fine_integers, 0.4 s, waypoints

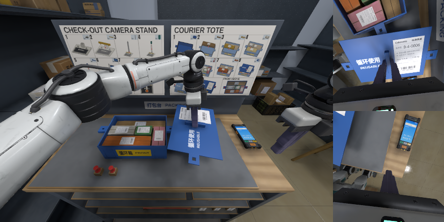R 378 -382 166, 0 0 -100, 10 -99 0, 0. L 513 -125 161, -3 -18 -98, 98 -20 1, 15. Base. Head 0 38. Camera 156 1 505, 79 0 -62, 0 -100 0
37790,-38225,16586,31372,1577,26,0,51331,-12539,16076,23383,18993,-2075,1545,0,0,0,15,6645

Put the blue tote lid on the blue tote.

37807,-38255,16599,31373,1575,35,0,51375,-4843,17000,27325,13728,-2196,0,4,-2,1,11,6646
